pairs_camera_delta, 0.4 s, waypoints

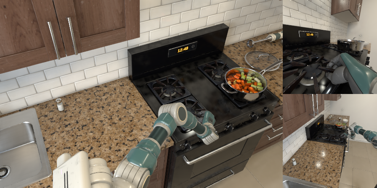R 334 133 1506, -30 6 95, 60 -76 24, 0, tips 15 40 124, 24 53 124, 5 41 119, -10 44 56, -22 41 51. Base. Camera 1166, 0 -72 -70

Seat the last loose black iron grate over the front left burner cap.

position x=+0 y=+4 z=+1 rotation rx=+0.7 ry=-0.7 rz=+0.8 thumb thumb_x=-5 thumb_y=+38 thumb_z=-22 index index_x=-3 index_y=-12 index_z=-5 middle middle_x=-1 middle_y=-5 middle_z=-4 ring ring_x=+0 ring_y=-1 ring_z=-1 little little_x=+1 little_y=+0 little_z=+0
